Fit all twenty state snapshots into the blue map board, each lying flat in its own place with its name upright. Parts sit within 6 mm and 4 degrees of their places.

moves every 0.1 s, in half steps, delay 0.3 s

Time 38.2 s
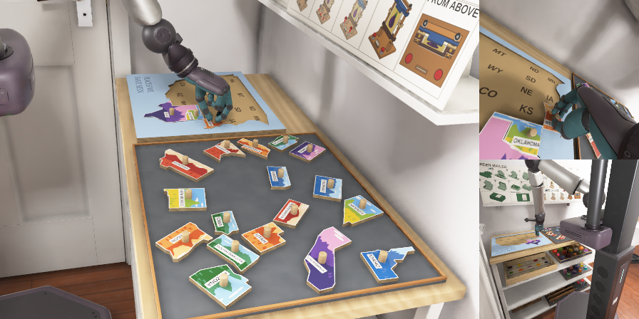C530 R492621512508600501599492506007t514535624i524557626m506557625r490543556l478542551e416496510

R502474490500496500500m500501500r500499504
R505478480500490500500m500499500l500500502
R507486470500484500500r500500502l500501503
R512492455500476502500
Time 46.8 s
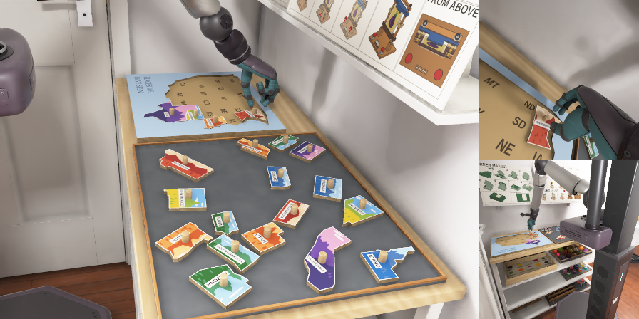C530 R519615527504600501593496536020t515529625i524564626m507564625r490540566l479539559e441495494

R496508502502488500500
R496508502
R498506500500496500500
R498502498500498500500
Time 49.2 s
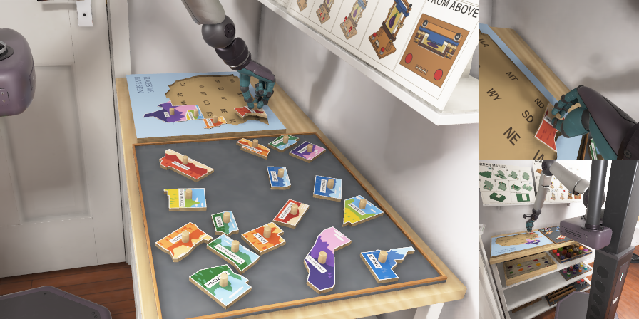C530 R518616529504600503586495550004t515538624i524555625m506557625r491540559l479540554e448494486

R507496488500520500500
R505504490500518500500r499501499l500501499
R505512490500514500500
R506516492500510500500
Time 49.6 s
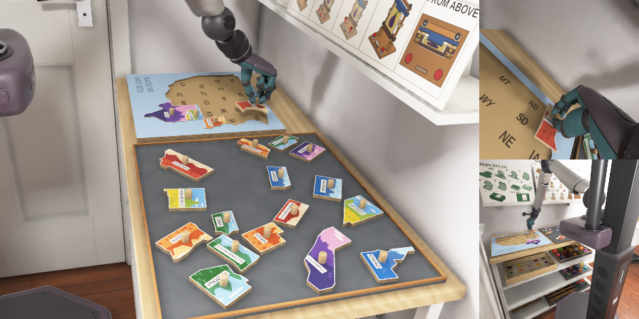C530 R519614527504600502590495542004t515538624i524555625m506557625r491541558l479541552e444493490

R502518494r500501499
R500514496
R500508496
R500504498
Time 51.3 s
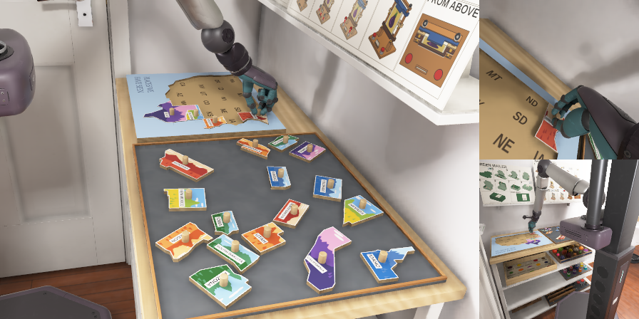C530 R520621525504600504593494536004t515538624i524555625m506557625r490542556l478541551e445499494

Rt500506498m500497499
R500498498t500502500i500499500m500499500
R500496498t500499500i500501500m500501500
R500494498t500497500i500503500m500503500
R500488498t500495500i500505500m500505500
R500480496t500493500i500509500m500507500r500500503l500500503
R500474492500502500500t500496500i500506500m500504500r500499504l500499503
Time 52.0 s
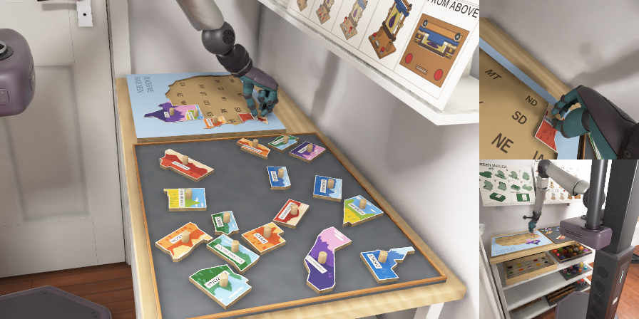C530 R521621525504600504593494536005t515536624i524556626m506558625r490542556l478541551e445499494

R499472486t500498500r500498507l501498506
R503476470500504500500
R506484450500506500500i499500500r500499505l500500503
R510490423500510500500r500500502l500500502
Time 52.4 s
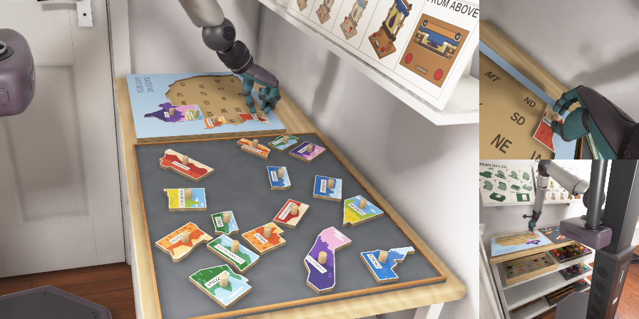C530 R521618525504600504593494535019t515530624i524564625m506564625r490541560l478541554e444496492

R509496401500512500500r500500502
R512498383500516500500
R514498373500516500500l500500501
R515498367500518500500
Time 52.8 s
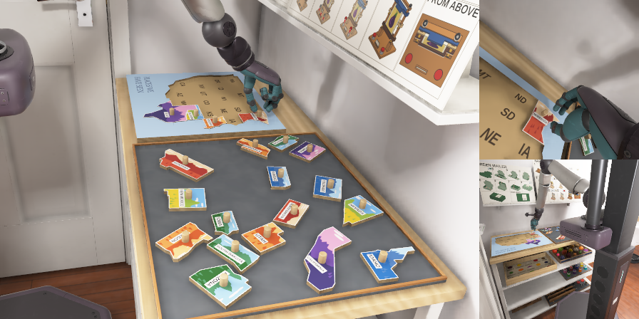C530 R522615515505600503595495531020t515530624i523564625m506564625r490540565l479540558e446493487

R515498365498518500500
R515498365498518500500
R513500365498518500500
R515498365500518500500
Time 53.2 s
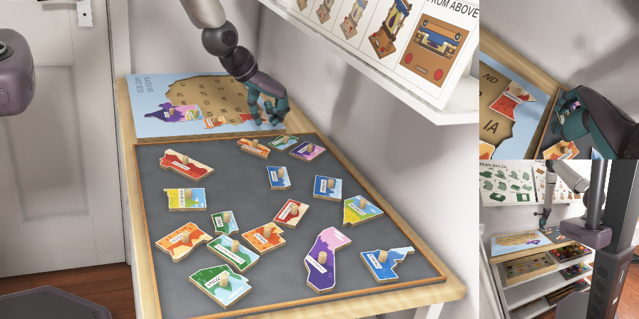C530 R524615496505600503597495523020t515530624i523564625m506564625r490540566l478539559e450490479

R515498365500518500500
R515498365500518500500e524498425
R515500367500516500500
R514500373498516500500
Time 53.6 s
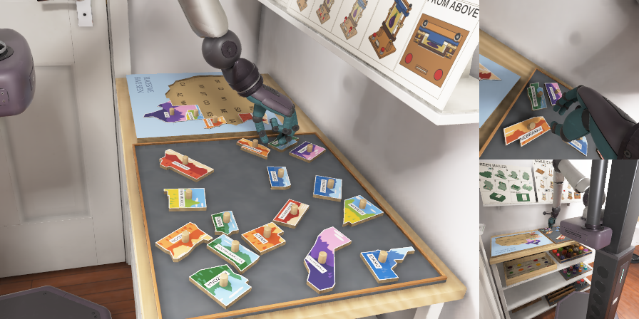C530 R527615470505600501599495511020t515530624i523564625m506564625r490540566l478540559e456488463

R512498379498516500500
R511498393498514500500
R509498403500514500500
R510500417500512500500
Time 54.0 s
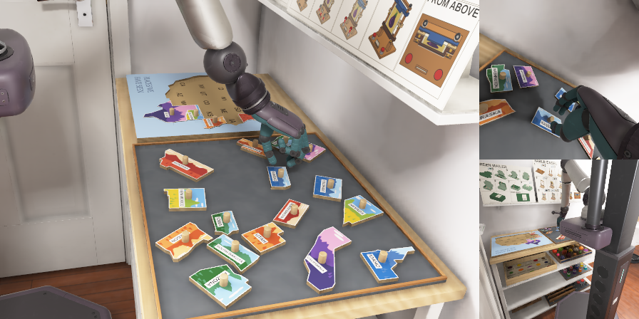C530 R530615450505600501600495502020t515530624i523564625m506564625r490540566l478540559e459488453

R508500425500510500500
R505504440500508500500
R504506450500506500500
R502508464
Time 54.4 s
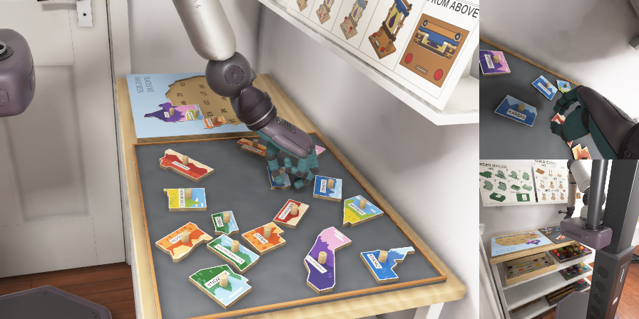C530 R532615430505600500600495492020t515530624i523564625m506564625r490540566l478540559e461488439

R503508474500504500500
hold
R500502494
hold
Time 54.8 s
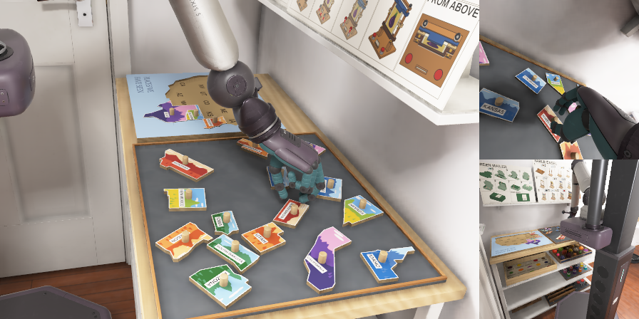C530 R533617422505600500599495489020t515530624i523564625m506564625r490540566l478540559e462490434

hold
hold
hold
R498498502
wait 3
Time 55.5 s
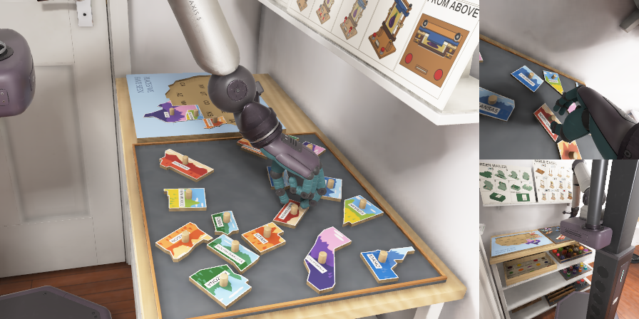C530 R533617421505600500599495488020t515530624i523564625m506564625r490540566l478540559e462490434

R498508500t500504500i500495500m500496500
R496518500
R496524500i500495500m500496500
R498520500t500503500i500495500m500496500
R498512500t500503500i500495500m500496500
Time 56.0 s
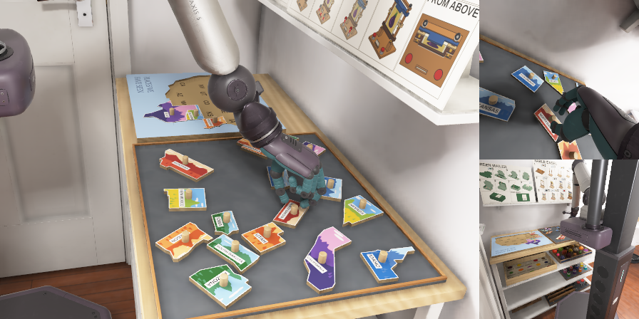C530 R533618421505600500599495488015t515532624i523562625m506562625r490540566l478540559e463491434

Rt500503500i500494500m500496500
R498500500t500499500i500494500m500495500
Rt500502499i500498499m500499499
Rt501508497i499498498m500498498r500500498l501500498
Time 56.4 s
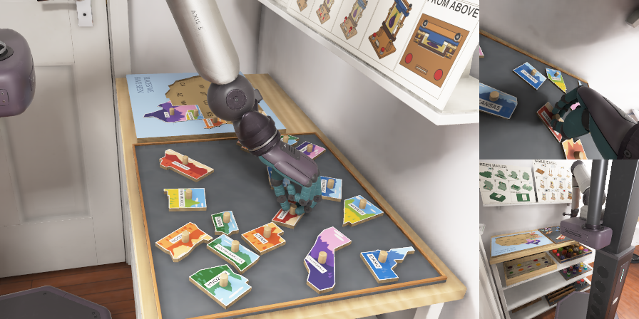C530 R533622421505600500599495488007t515535624i524556626m506558625r490540566l478540559e464493435

Rt501512496r500500497
Rt501510498i499497499m500497499r500500497l501500497
R498492500t501508498i499496498r500500497
R498480500i499495498m500495498r500500497l500500498
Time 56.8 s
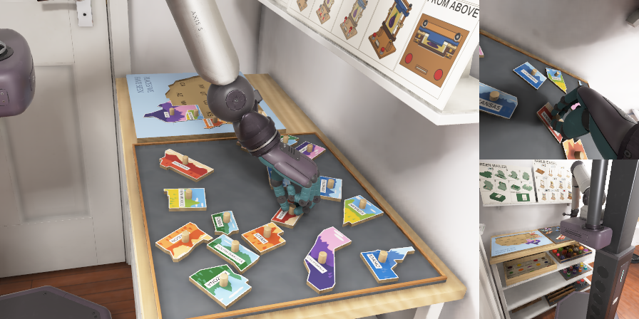C530 R533622421505600500599495488005t515536624i524554625m506557625r490540565l479540558e464493435

R498468502r500500497l500500498
R498460506500498498500r500500497l500500498
R497462518500496498500
R494470534500494500500r500501497l500501498
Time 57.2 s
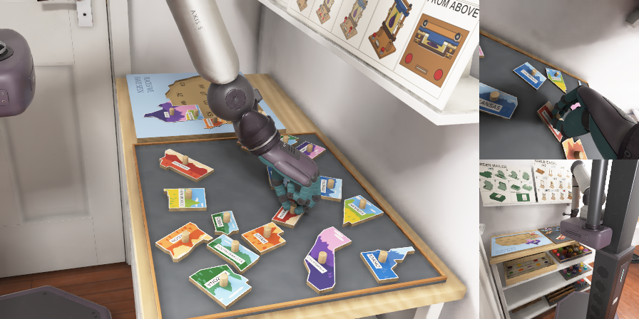C530 R533620421505600500599495488004t515537624i524555625m507557625r490540561l479540556e463491434

R491482559500490500500
R488492583500486500500
R485496601500482500500r499501499l500501498
R482498615500478500500
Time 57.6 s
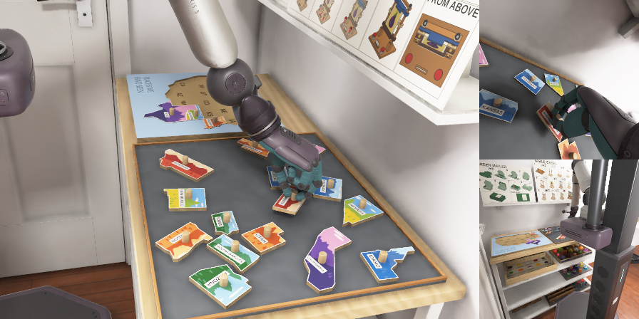C530 R533614425505600500599495491004t516537624i524555625m507557625r490540558l479540553e460487437

R482498621500478500500
R480500625500478500500i499496499r500502499
R480500625500478500500
R480498625500478500500
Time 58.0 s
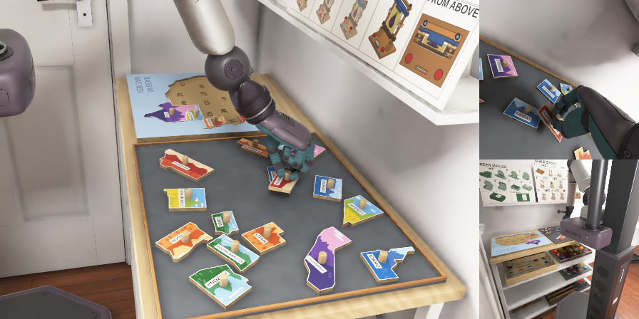C530 R530614443505600500600495502004t516537624i524555625m507557625r490541557l478541551e458486447

R482498625500478500500
R482498625500478500500
R482500625500476500500
R482500625500476500500
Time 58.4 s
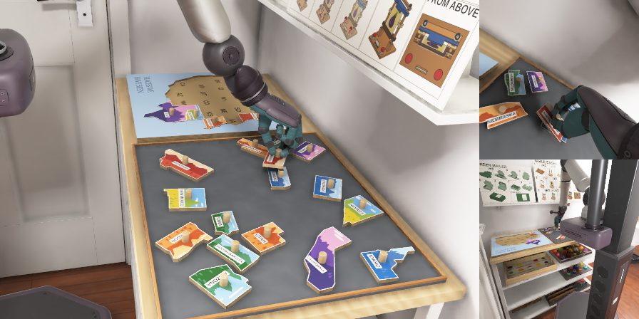C530 R527614465505600501599495515004t516537624i524555625m507557625r490543556l478542551e456486460

R482498625502478500500
R480498625502478500500
R480498625502478500500
R480500625500478500500
